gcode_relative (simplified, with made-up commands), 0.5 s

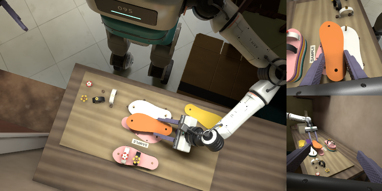R 327 -372 338, 52 84 -17, 84 -54 -10, 128. L 450 218 104, 1 -67 -74, -100 0 0, 53. Base. Camera 491 167 1072, -15 -5 -99, -29 96 -1

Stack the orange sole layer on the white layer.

T2 G91 G1 X-5.6 Y9.5 Z-2.3 A-0.1 B-0.2 C-0.4 S42.6
